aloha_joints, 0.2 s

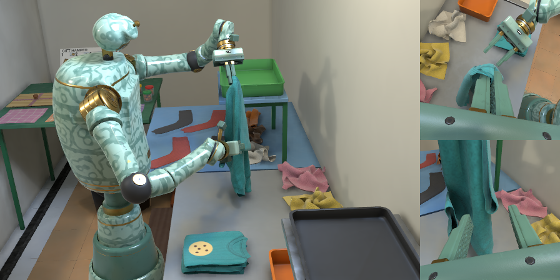R joints 36 51 -47 113 101 -35 -41, 476 -101 285, 41 85 -32, 91 -35 24, 50. L joints 87 25 -52 95 128 -104 21, 478 18 498, 11 -64 -76, -99 -16 0, 3. Torso joints 425. Base. Camera 417 -1736 1027, -2 92 -40, 100 0 -5
[1.526, 0.444, -0.914, 1.653, 2.239, -1.813, 0.361, 0.03, 0.632, 0.891, -0.815, 1.970, 1.758, -0.612, -0.721, 0.45, 0.425, 0.000, 0.000, 0.000]

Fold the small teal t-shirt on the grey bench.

[1.526, 0.444, -0.913, 1.653, 2.239, -1.812, 0.360, 0.05, 0.659, 0.800, -0.858, 1.915, 1.653, -0.606, -0.668, 0.45, 0.425, 0.000, 0.000, 0.000]
